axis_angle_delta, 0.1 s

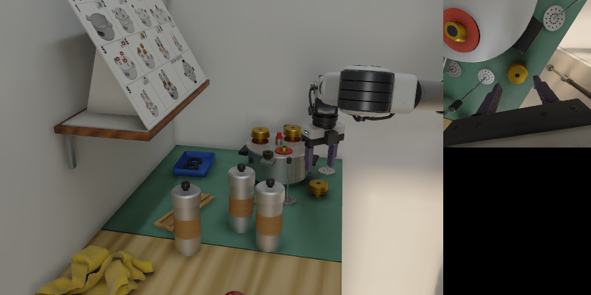R 619 -99 96, 2 -2 -100, -70 -71 0, 66. Base. Camera 466 1092 633, 33 -86 -38, -94 -35 -1

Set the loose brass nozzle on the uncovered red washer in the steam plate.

position: 0.0 0.0 -1.8; rotation: 0.36 0.82 -0.44 1.6
base: 0.0 0.0 0.0
